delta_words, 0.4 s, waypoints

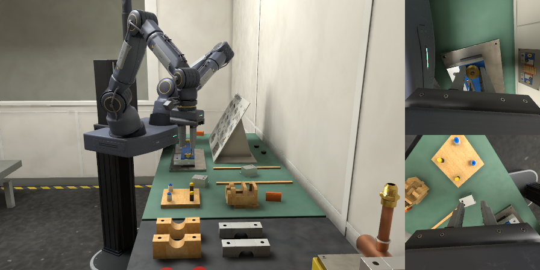R -52 288 1049, 0 100 0, -84 0 55, 34. L -69 379 1466, 0 100 0, 95 0 -30, 27. Base. Camera 449, 0 24 97, 100 0 0

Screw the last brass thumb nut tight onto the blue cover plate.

R right 0 L away 1 tipaway 1 open 15 B500500500
